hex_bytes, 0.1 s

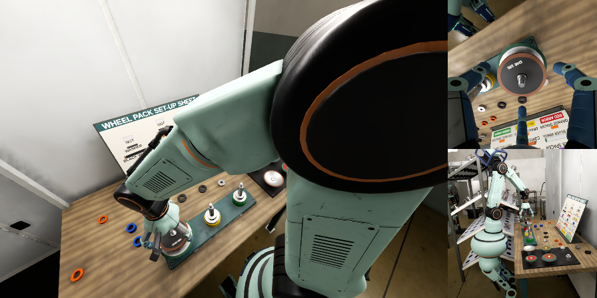R -170 522 166, -1 100 0, -94 -1 35, 115, tips 0 -67 147, 56 32 147, -56 32 147. Base. Head -36 44. Camera 1536, 0 69 72, 100 0 0

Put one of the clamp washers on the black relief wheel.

7FE7FD7A68008008002D7800800800800800800800800800800800800800800
